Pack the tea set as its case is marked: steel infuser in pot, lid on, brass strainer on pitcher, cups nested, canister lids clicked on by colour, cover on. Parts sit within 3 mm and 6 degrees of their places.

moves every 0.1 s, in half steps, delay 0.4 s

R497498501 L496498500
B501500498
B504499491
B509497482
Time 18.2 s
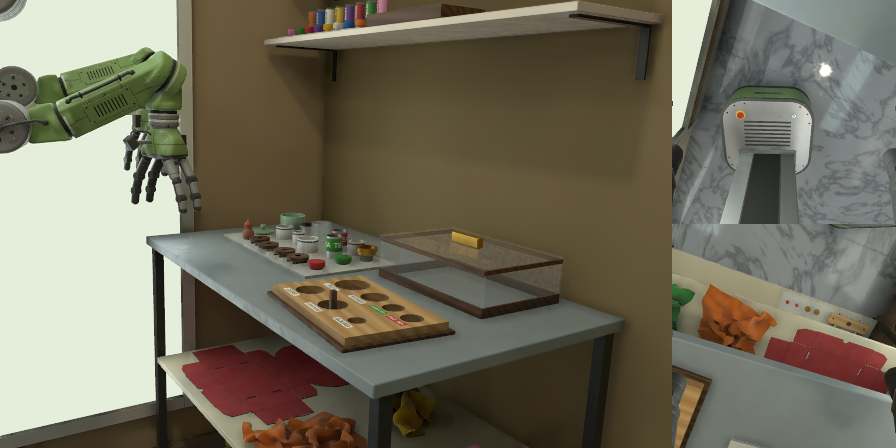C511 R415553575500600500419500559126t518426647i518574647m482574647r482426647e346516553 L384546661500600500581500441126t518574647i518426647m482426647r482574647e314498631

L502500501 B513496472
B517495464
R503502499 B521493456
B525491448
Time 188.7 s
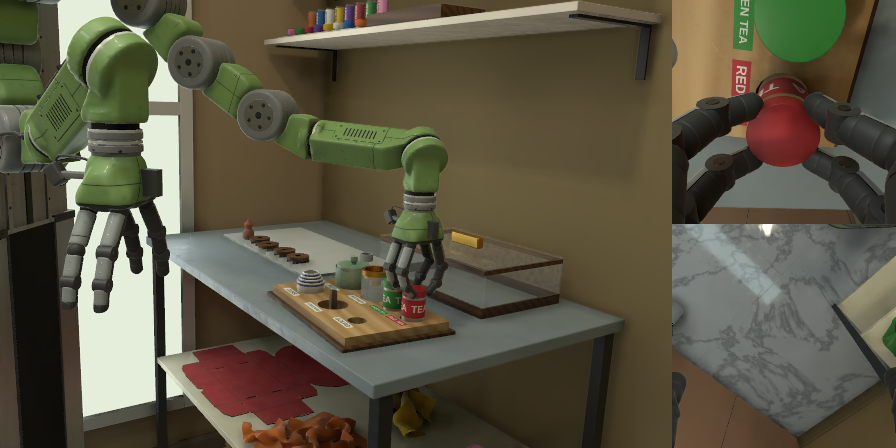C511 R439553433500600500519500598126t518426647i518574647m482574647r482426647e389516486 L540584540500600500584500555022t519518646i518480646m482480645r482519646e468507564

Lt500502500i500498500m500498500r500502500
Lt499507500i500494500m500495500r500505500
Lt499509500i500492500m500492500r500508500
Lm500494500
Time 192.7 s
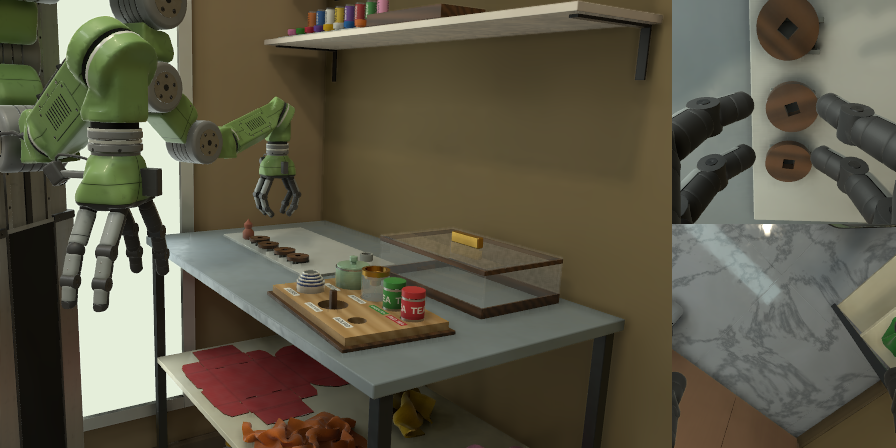C511 R439553433500600500519500598126t518426647i518574647m482574647r482426647e389516486 L462573677501600500584500554036t519526646i518474646m482474646r482526647e422524610

L450506589502500501500
L454510582
L466516559
L480518532
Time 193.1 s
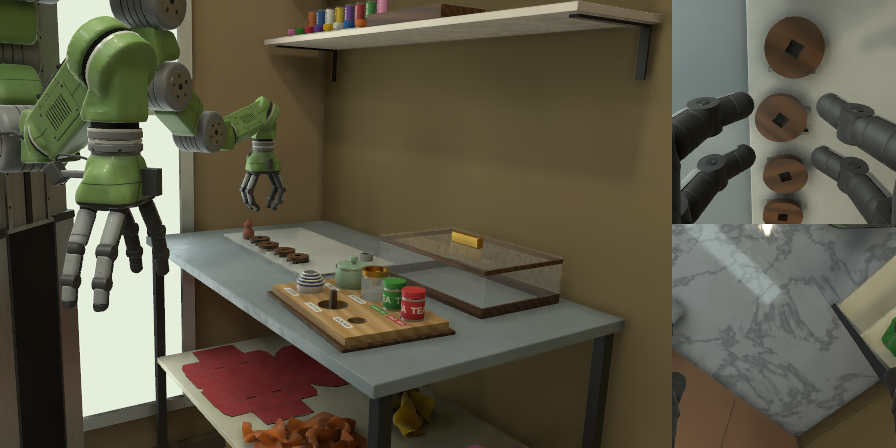C511 R439552433500600500519500598126t518426647i518574647m482574647r482426647e389516486 L450573697500600499584500554036t519526646i518474646m482474646r482526647e422519624

L494512510
hold
hold
hold
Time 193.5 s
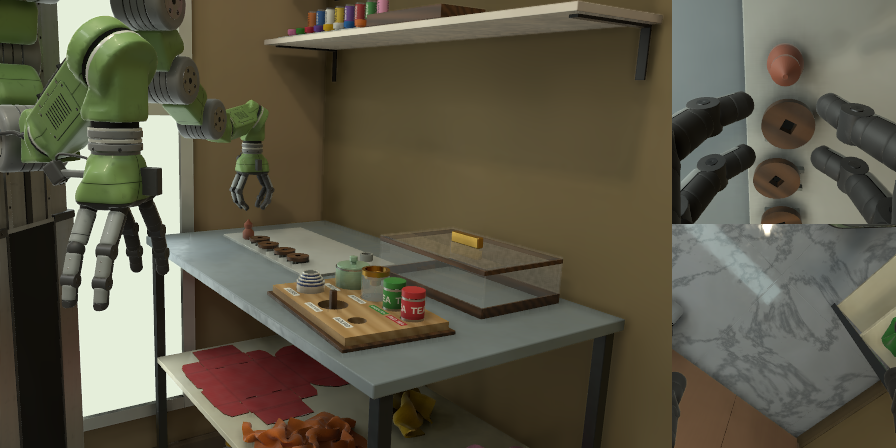C511 R439552434500600500519500598126t518426647i518574647m482574647r482426647e389516486 L441577713500600499584500554036t519526646i518474646m482474646r482526647e421512638

L498498499
hold
hold
L498498496
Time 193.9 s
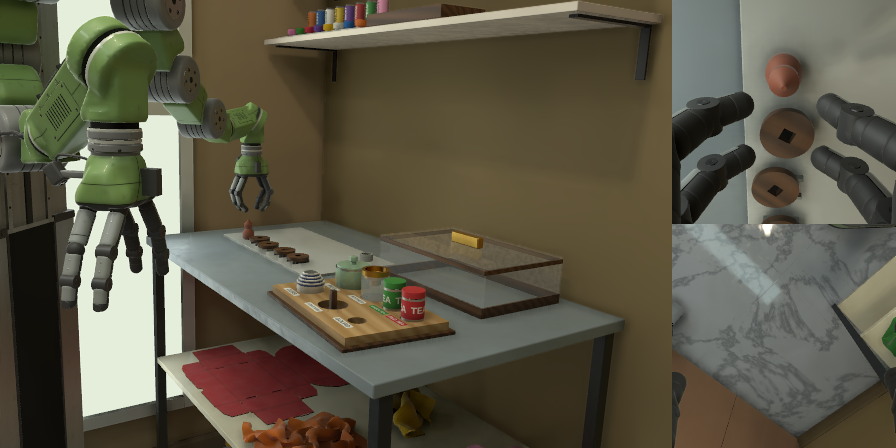C511 R439553433500600500519500598126t518426647i518574647m482574647r482426647e389516486 L441578713500600500584500554036t519526646i518474646m482474646r482526647e421512639

hold
hold
hold
L499514497
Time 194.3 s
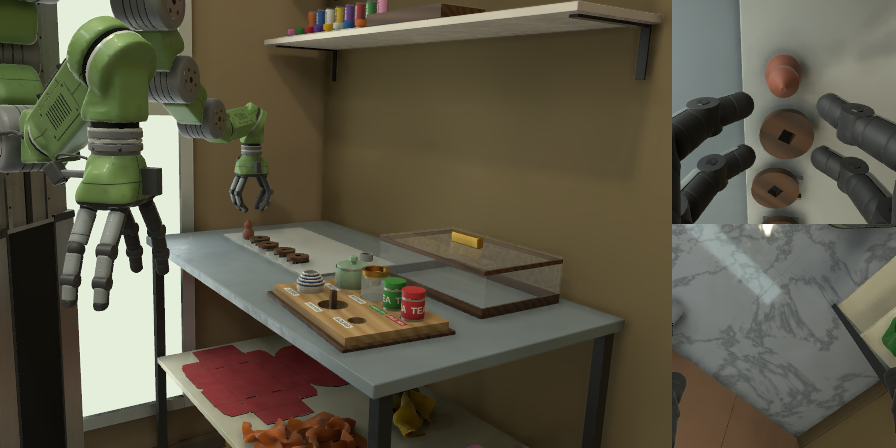C511 R439552434500600500519500598126t518426647i518574647m482574647r482426647e389516486 L441578714500600500584500554036t519526646i518474646m482474646r482526647e421512639

L499530497
L498542499
L500548500
L499542497
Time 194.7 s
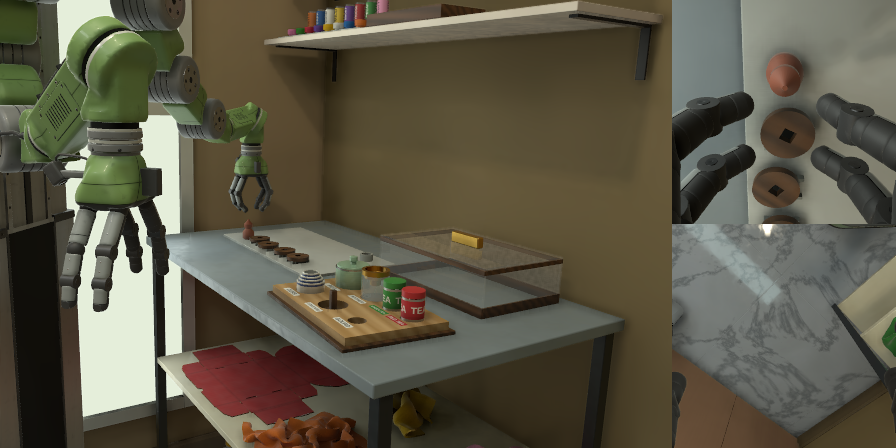C511 R439552433500600500519500598126t518426647i518574647m482574647r482426647e389516486 L441579713500600500584500554036t519526646i518474646m482474646r482526647e421513639

L499528497
L499512497
hold
hold
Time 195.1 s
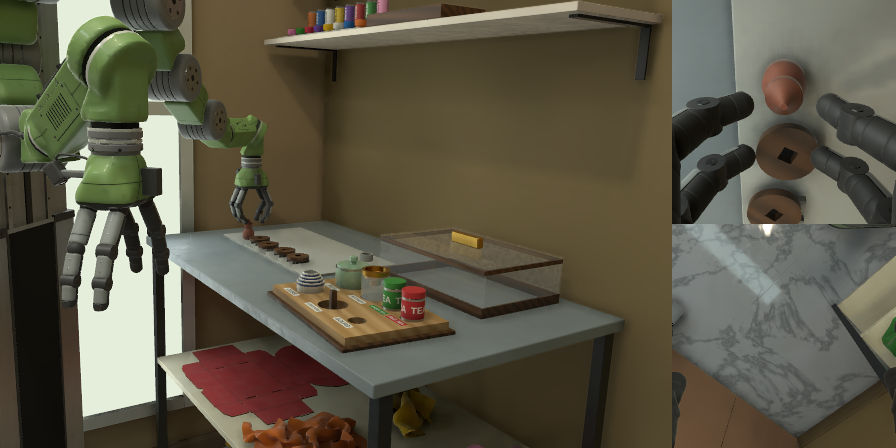C511 R439552434500600500519500598126t518426647i518574647m482574647r482426647e389516486 L441588713500600500584500554036t519526646i518474646m482474646r482526647e421513640

Lt500498500i500502500m500502500r500497500
Lt500495500i500504500m500504500r500495500
Li500504500m500504500r500495500
Lt500495500i500504500m500504500r500495500
Lt500495500i500504500m500504500r500495500
